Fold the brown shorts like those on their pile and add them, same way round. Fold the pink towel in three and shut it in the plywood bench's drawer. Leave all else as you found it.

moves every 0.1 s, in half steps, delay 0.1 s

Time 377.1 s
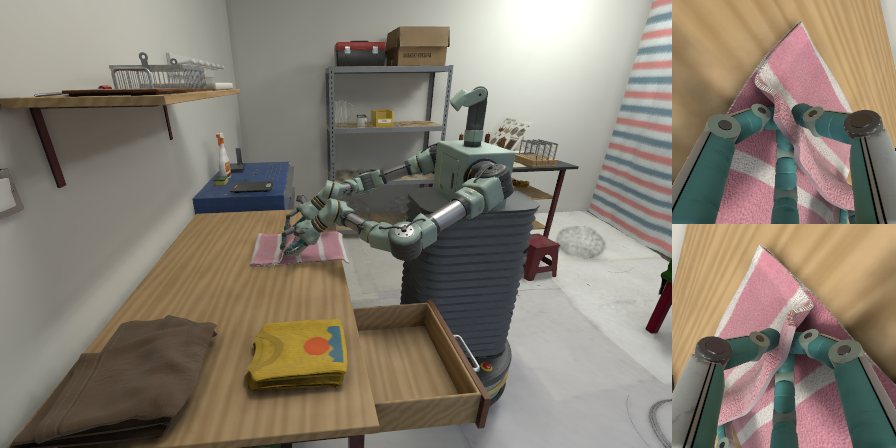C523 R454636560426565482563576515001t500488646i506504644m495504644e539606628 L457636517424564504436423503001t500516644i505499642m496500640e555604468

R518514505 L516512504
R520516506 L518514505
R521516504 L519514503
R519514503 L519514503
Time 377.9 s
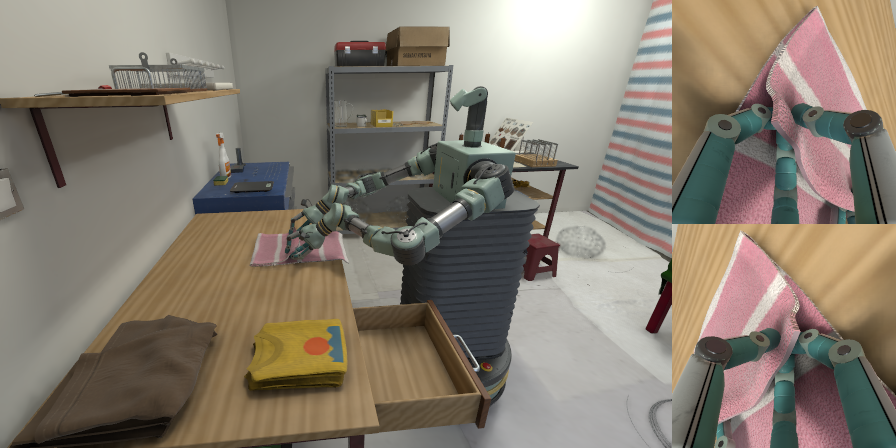C523 R459641561425564482562577515001t500488646i506504644m495504644e541610631 L461641518424564504436423503001t500516644i505499642m496500640e557607466

hold
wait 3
R500496500
hold
hold
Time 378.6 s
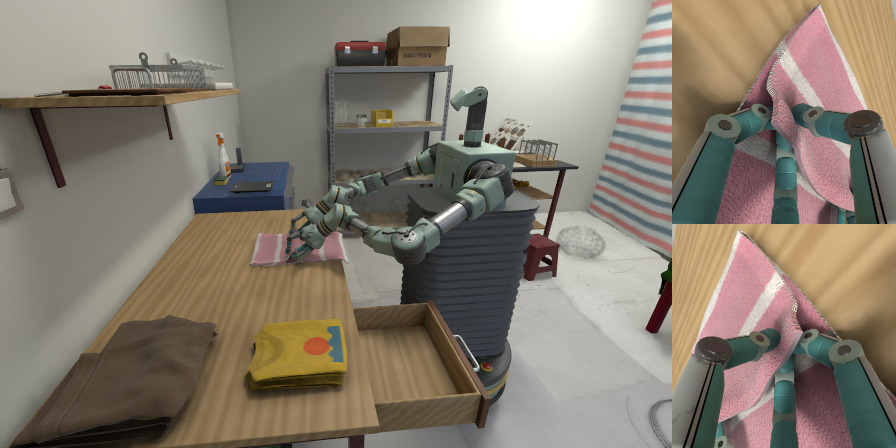C523 R459641561425564482562577515001t500488646i506504644m495504644e541610631 L461641518424564504436423503001t500516644i505499642m496500640e557607466

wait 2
R501496498
Rt500509495i492495495m509494494 L500496500
R498494499t500507497i494496497m507495496
Ri495496497 L498494499
Rt500505498i497498498m504497498
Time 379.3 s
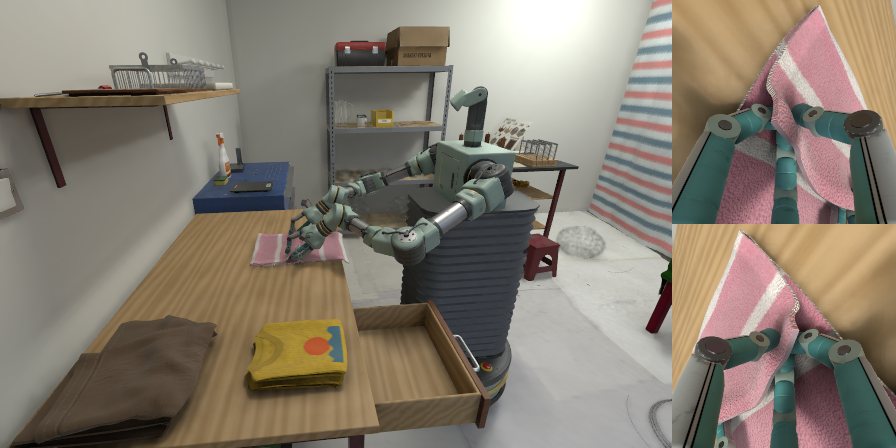C523 R458641561425564482562577515001t500488646i506504644m495504644e541610630 L461641517424564504436423503001t500516644i505499642m496500640e557607467

R500494500t500500499i504501501m497501501 L499494502t500483490i479510484m519508487
R500494500t500497500i508504502m492504502 L499494502t500485492i482508487m516507490
R500492500t500496501i508504503m491504502 L499492502t500487494i484508489m514506492
Rt500494501i507504502m491505502 Lt500490496i490504494m509502496
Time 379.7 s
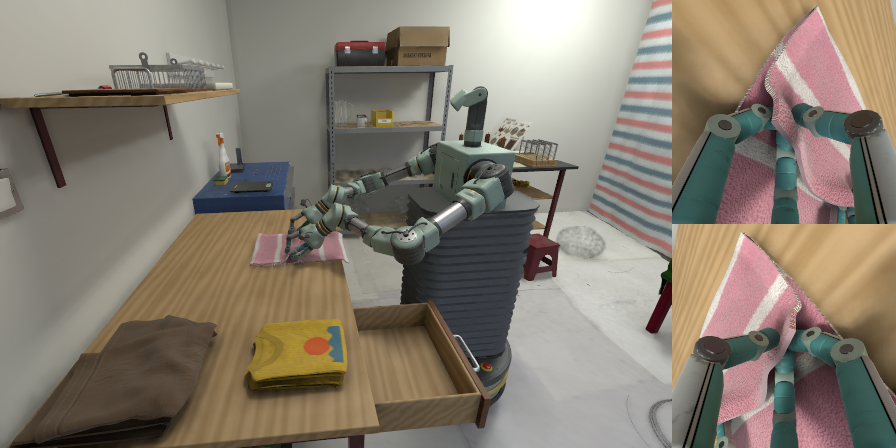C523 R458640561425564482562577515010t500486646i511506645m490506646e540610630 L460640518424564504436423503001t500516644i505499642m496500640e556607467

R502492501i505503501m494503501 L500492500t500499500i503497501m496495503
Rt500495500i505503500m495503500 Lt500505501i512491503m487490505
R503492499 L502492501t500505502i511492503m486490506
Rt500495500i505503500m495503500 L504492500t500509502i512492503m485491504
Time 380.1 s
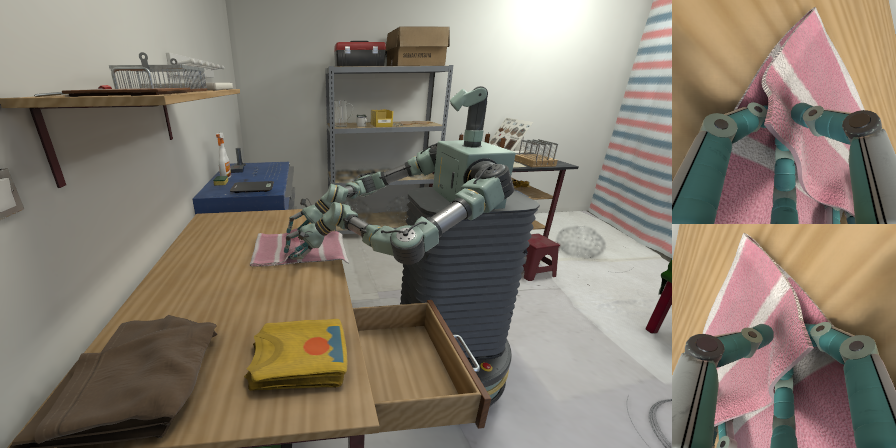C523 R458640561425564482562577515025t500479647i517510647m482510647e540609630 L460640518424564504436423503014t500518645i512493645m489494644e556606467

R504492500m497502500 L506492501t500505501i506496501m493496501
R515492501t500494500i505503500m495503500 L518492500t500507500i507496500m494496500
R527492501t500496500i503502500m497502500 L531492501t500503500i504498500m497498500
R542494502t500494500i505503500m494503500 L548492503t500506500i506497500m494497500
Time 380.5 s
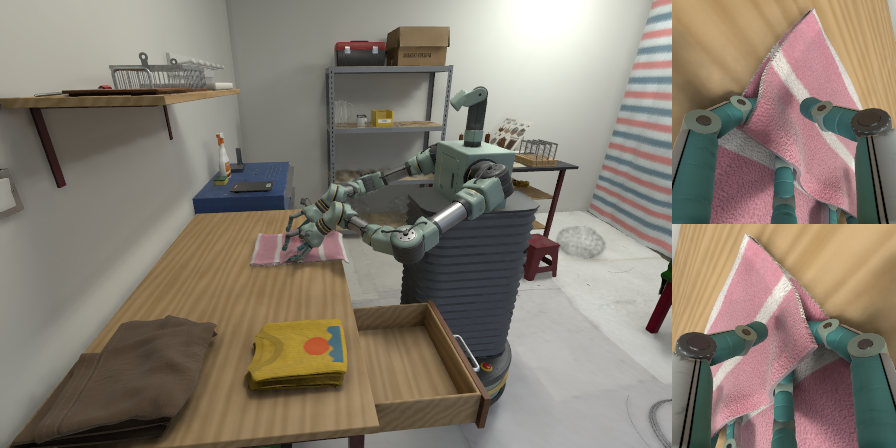C523 R458639561425564482562577515036t500473647i523513647m478513647e540609631 L461639518424564504436423503036t500527647i522487646m478487647e557606466

R553492503t500497500m497502500 L561492505t500503500m496498500
R556492505t500495500i505503500m495503500 L565492505t500506500i505497500m495497500
R556490505501500503500 L565492505501498503500t500503500
R555490504500502504500t500496500i504502500m496502500 L561490505500498504500t500504500i504498500m496498500
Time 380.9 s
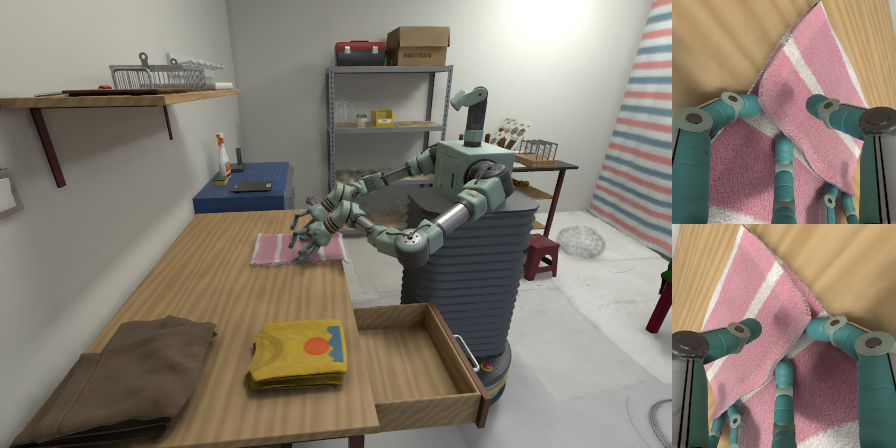C523 R466638561425564482562577515048t500468647i528516647m473516647e542611634 L470638518423564504436423503048t500532647i527484646m472484647e560608462

R552488505499502506500t500497500i503502500m497502500 L556488505502498505500t500503500i503498500m497498500
R550486504499502506500t500497500i503502500m497502500 L554486505501500507500t500504500i503498500m497498500
R549486505499502506500t500496500i503502500m497502500 L550486504t500504500i503498500m497498500
R548486503499502506500 L547484504499498506500e516518490
